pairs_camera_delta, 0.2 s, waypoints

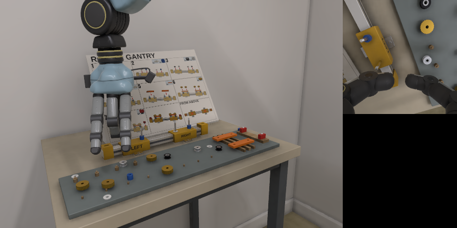R -134 49 627, 5 97 25, 9 25 -96, 16, tips 0 -21 158, 30 124 157, 0 18 161, -30 125 157. Camera 272, -5 -97 -26

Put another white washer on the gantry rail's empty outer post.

position x=-31 y=+22 z=-38 rotation rx=+0.4 ry=+10.1 rz=+2.6 grip=+1 thumb thumb_x=+0 thumb_y=+0 thumb_z=+0 index index_x=+0 index_y=+0 index_z=+0 middle middle_x=+0 middle_y=-1 middle_z=+0 ring ring_x=+0 ring_y=+1 ring_z=+0
